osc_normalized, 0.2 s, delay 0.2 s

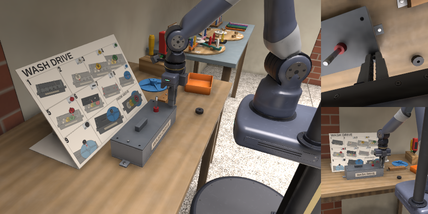R 394 170 84, -1 0 -100, 0 -100 0, 8. Base. Camera 154 855 493, 33 -79 -51, -91 -41 4

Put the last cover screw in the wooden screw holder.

[0.021, -0.035, 0.101, 0.000, 0.000, 0.000, 1.00, 0.000, 0.000, 0.000]
